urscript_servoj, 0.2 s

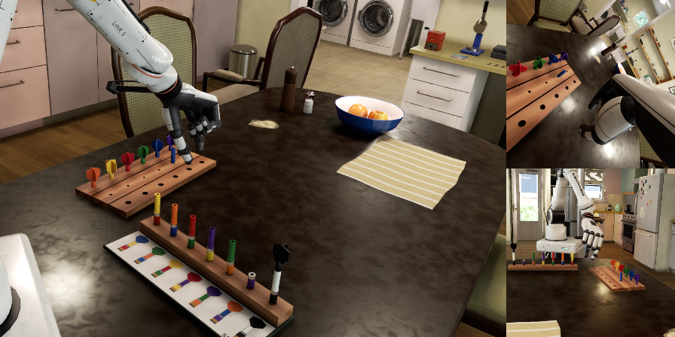R joints -38 20 110 -54 17 33, 596 362 136, 21 -19 -96, 76 65 4, 26, tips 21 34 177, 21 100 178, 9 61 105, -14 57 94, -30 56 85. Torso joints 460. Camera 102 -638 659, 50 74 -45, 85 -51 11
servoj([-0.6625, 0.3487, 1.9142, -0.9488, 0.2967, 0.5798])
rq_move(207)
set_thumb([0.021, 0.034, 0.177])
set_index([0.021, 0.100, 0.178])
set_middle([0.009, 0.061, 0.105])
set_ring([-0.014, 0.057, 0.094])
set_little([-0.030, 0.056, 0.085])
set_torso([0.460])

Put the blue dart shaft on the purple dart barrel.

servoj([-0.6981, 0.4382, 1.7854, -0.6879, 0.2876, 0.2795])
set_middle([0.008, 0.062, 0.105])
